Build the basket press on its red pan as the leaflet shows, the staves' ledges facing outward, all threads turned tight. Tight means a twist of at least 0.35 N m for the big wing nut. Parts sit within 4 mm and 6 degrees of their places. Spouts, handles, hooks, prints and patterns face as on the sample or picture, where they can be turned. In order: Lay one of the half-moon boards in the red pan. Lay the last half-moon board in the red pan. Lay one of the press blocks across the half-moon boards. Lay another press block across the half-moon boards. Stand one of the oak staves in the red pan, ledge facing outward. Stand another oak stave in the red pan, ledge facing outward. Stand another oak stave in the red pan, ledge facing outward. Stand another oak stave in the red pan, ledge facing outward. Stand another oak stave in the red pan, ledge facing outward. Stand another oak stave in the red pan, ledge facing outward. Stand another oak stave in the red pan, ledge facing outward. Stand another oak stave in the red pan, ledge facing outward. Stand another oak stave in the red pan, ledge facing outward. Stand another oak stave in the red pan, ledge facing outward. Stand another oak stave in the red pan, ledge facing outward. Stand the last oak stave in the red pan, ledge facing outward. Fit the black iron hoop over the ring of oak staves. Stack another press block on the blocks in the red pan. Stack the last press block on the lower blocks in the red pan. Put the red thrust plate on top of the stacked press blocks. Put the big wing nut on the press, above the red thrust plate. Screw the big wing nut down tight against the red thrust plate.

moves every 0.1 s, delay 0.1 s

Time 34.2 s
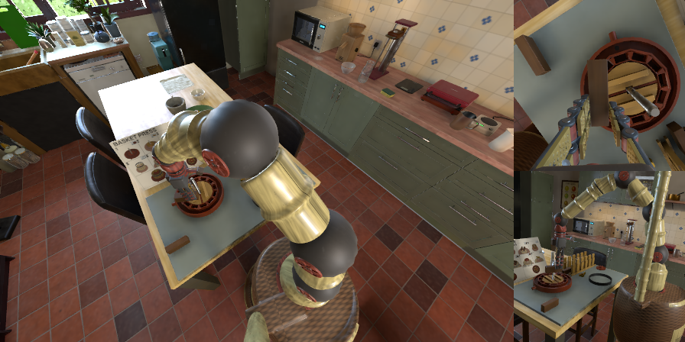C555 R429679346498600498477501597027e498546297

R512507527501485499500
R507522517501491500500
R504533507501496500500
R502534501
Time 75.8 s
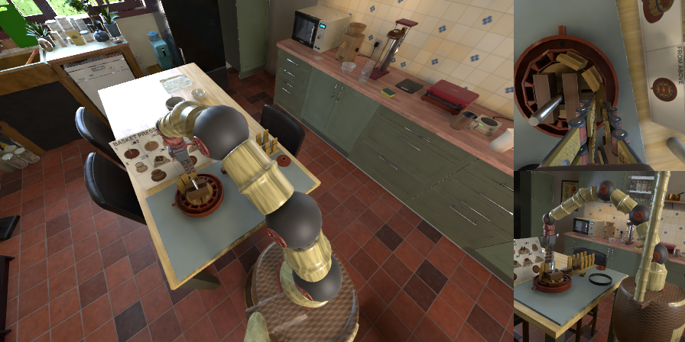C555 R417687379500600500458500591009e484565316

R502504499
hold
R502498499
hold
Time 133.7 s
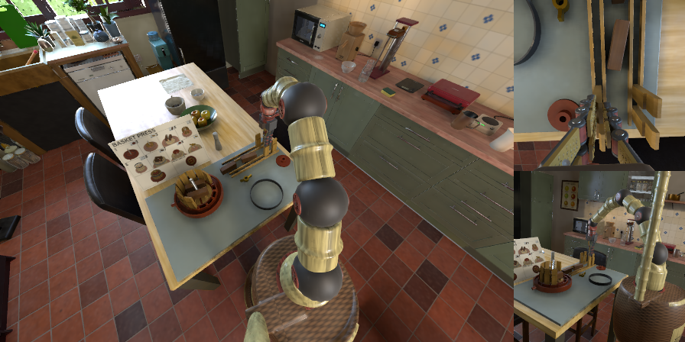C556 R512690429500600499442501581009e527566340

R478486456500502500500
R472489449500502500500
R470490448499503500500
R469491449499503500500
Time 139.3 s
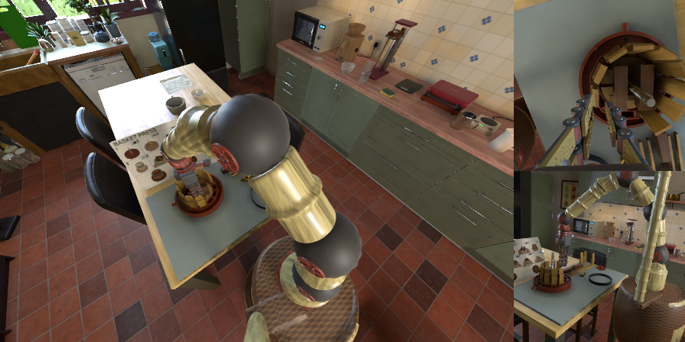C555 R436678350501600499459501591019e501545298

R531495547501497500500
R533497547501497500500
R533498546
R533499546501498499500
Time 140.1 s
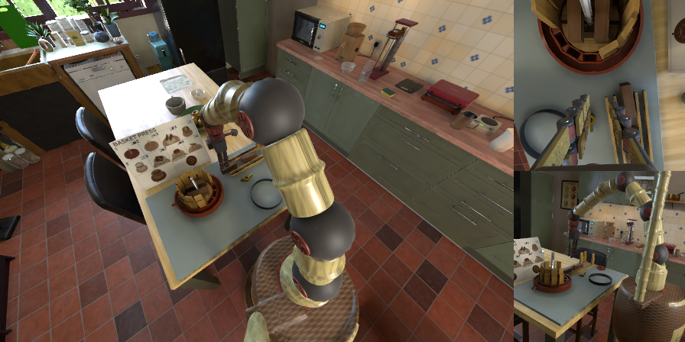C555 R461678389500600498452501588030e509551316

R533501547501498499500
R533501547501497500500
R532502547501497500500
R532501547501497500500
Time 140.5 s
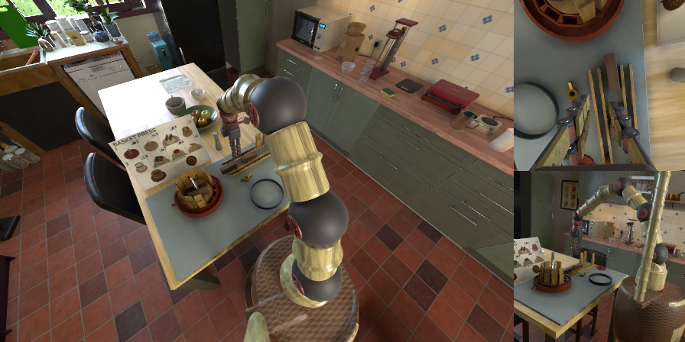C555 R474679408500600498448502586030e512557328

R532501547
R533502546501498500500
R533502546501497500500
R532502546501497500500
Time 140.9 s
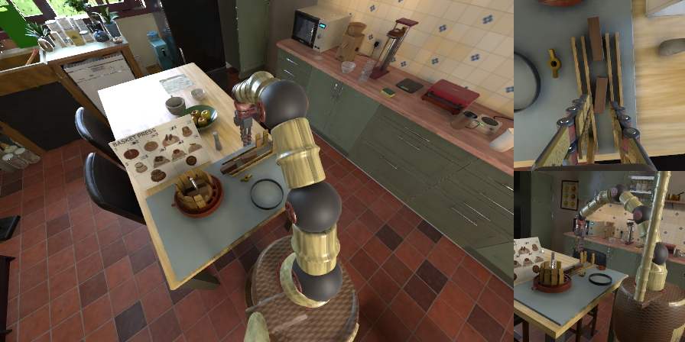C555 R487680428500600498445502584030e517566340

R531502545502497499500
R528503540
R523504533501498500500
R515506520
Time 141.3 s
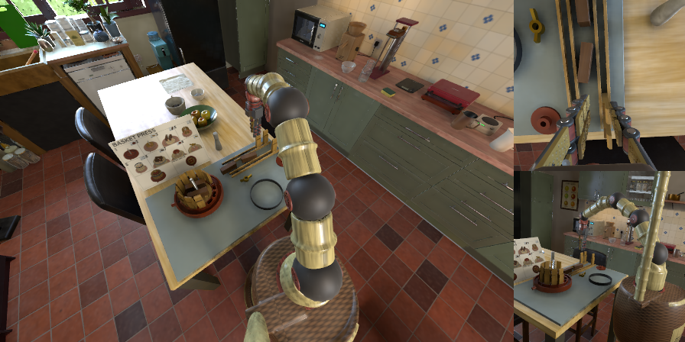C556 R498682446501600499442501582030e521578350

R508507510
R502504501
hold
hold
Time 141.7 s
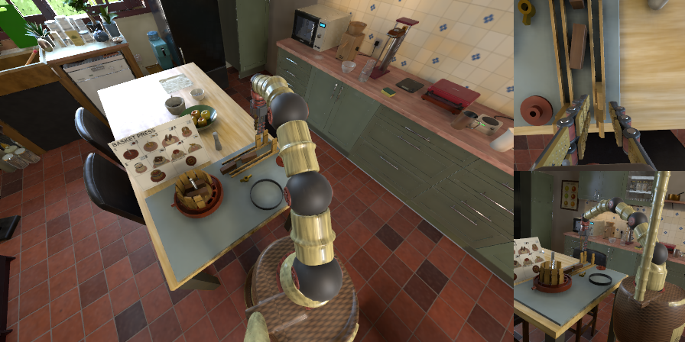C556 R501685450500600499442501581030e522581352

R500499499
R500500500
R500505500500499500500
R499511499
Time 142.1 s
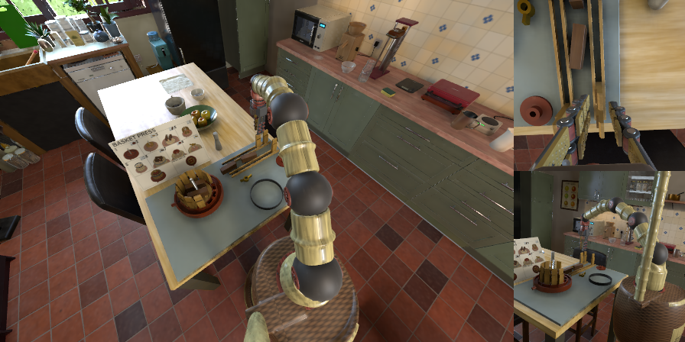C556 R501685451500600499442501581030e522581353

R500520499500499499500
R500524499500499499485
R500521498
R500514498
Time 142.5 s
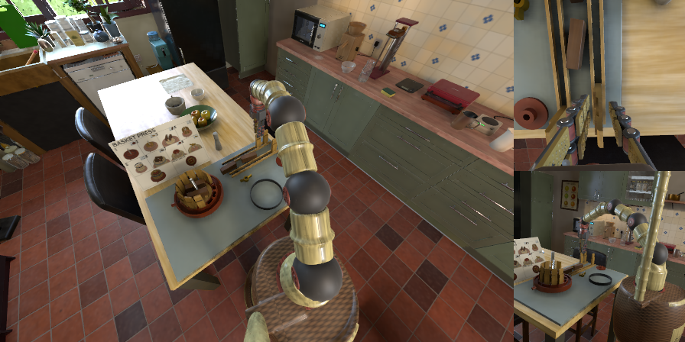C556 R501694451501600498440502580030e521586355

hold
R501500498
hold
R501498499501500500486
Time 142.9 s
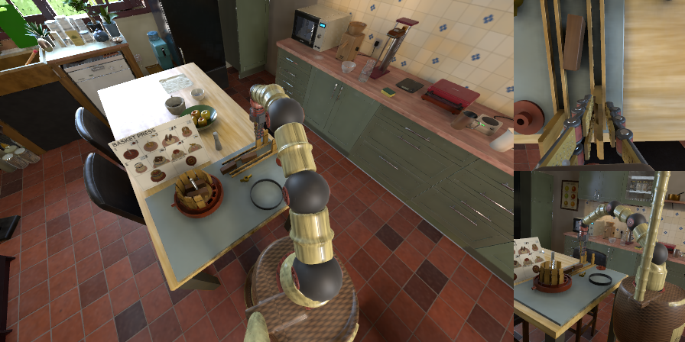C556 R501697451501600499440502580015e521587355

R500498499
hold
hold
hold
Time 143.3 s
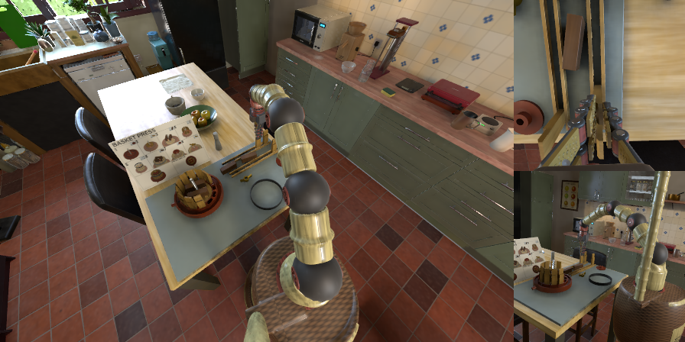C556 R501697451501600499440501580009e521586355

hold
hold
hold
hold
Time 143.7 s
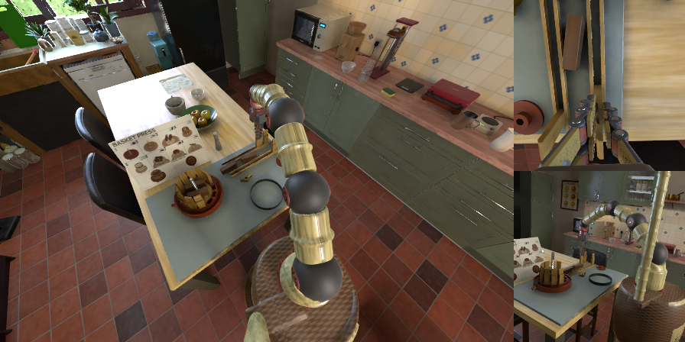C556 R501697451501600499440501580009e521586355

hold
R500498498
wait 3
R500490499
R500483497
R498478491
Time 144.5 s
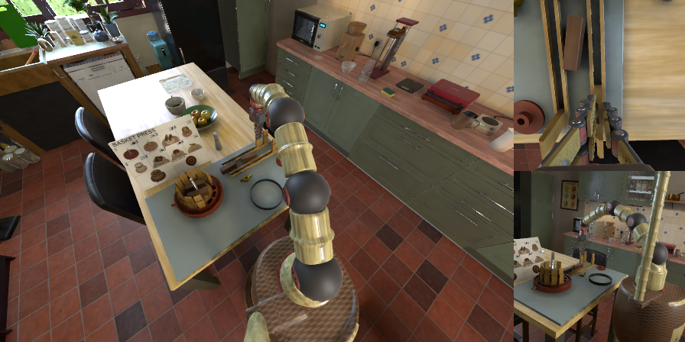C556 R501694450501600499440501580009e521584354

R496481480500499500500
R492483466500497500500
R488487453500496500500
R484488446500496500500
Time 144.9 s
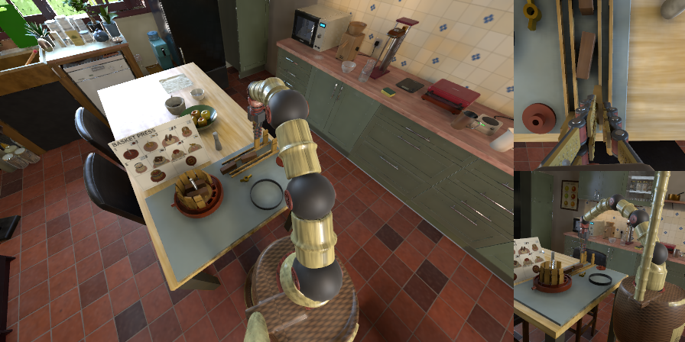C556 R497688438501600500438500578009e520572344

R481490445499496500500
R480491445498496500500
R479492447498496500500
R478492449499496500500
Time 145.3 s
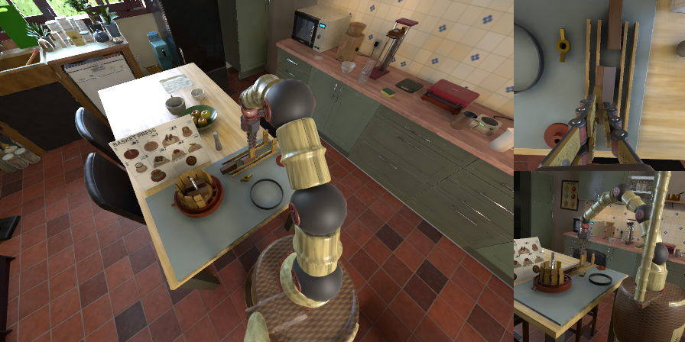C555 R489685416501600501433500574009e517559331

R476492449499496500500
R474492449499496500500
R473492450499496500500
R471492451499496500500
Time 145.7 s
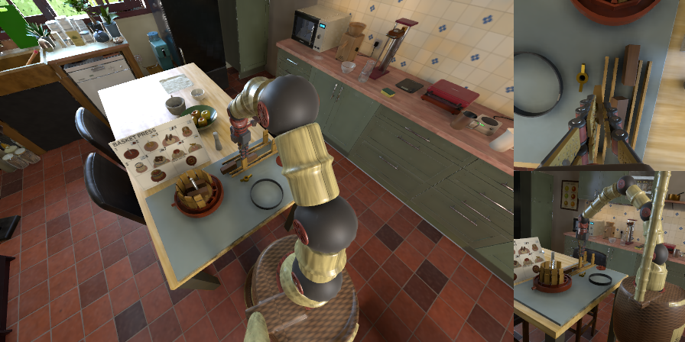C555 R479682396502600501429501570009e514551317

R470493452499496501500
R468492454499496501500
R467493455499496501500
R465493455499496500500
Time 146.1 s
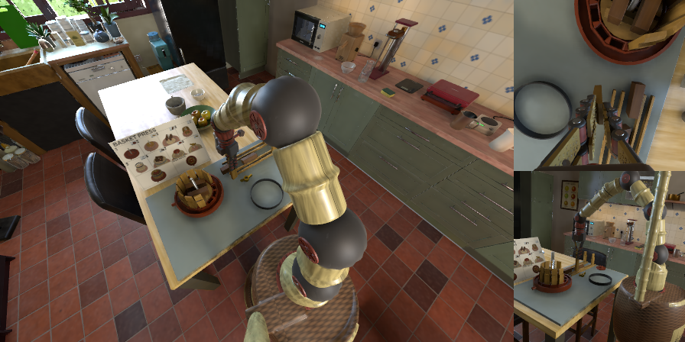C555 R465679376502600501425501566009e511546306

R463494456499496500500
R462495457499495501500
R461497459499496501500
R464499464499496501500
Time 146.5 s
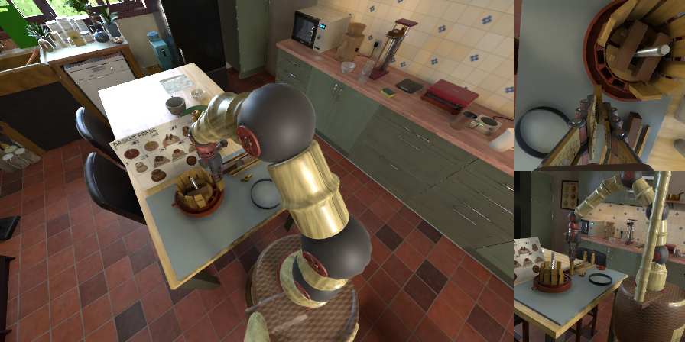C555 R450678359502600501421501561009e507544298

R469501470499497501500
R478504480499498501500
R487505488
R495503495
